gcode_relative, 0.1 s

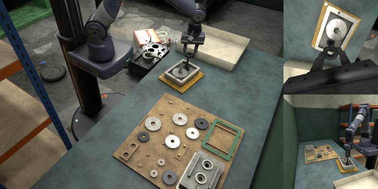R 482 234 150, 0 0 -100, -86 -50 0, 42. Base. Camera 800 -662 811, -39 56 -73, 82 58 0

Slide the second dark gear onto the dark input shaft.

G91 G1 X-0.4 Y-0.2 Z-4.5 A0.0 B0.0 C0.0 S32.7
